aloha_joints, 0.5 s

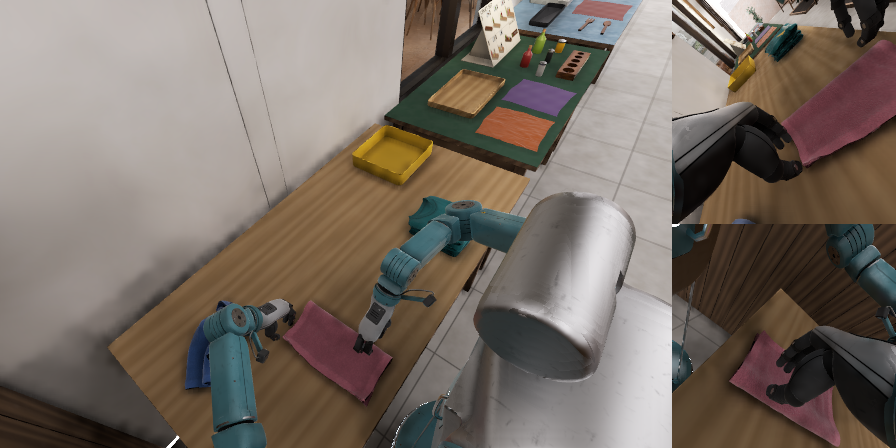R joints 65 27 -72 122 63 -69 2, 350 21 886, 1 0 -100, 8 100 0, 31, tips 15 24 124, 21 69 125, 4 70 125. L joints 75 32 -65 74 96 -71 -53, 561 133 884, 0 0 -100, -8 100 0, 32, tips 15 -23 124, 21 -70 126, 4 -70 125. Torso joints 268. Base. Camera 167 311 1719, 45 -49 -75, -78 -62 -7
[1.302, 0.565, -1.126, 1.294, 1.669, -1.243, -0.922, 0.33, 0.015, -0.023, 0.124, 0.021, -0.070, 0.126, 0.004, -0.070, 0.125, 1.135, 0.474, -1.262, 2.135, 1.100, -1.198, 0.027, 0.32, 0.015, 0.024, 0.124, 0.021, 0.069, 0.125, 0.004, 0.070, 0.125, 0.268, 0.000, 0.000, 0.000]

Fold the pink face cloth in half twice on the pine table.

[1.301, 0.484, -1.165, 1.193, 1.683, -1.229, -1.010, 0.16, 0.015, -0.031, 0.124, 0.021, -0.062, 0.125, 0.004, -0.061, 0.125, 1.105, 0.342, -1.334, 2.087, 1.010, -1.199, 0.054, 0.17, 0.015, 0.031, 0.124, 0.021, 0.061, 0.126, 0.004, 0.063, 0.125, 0.268, 0.000, 0.000, 0.000]
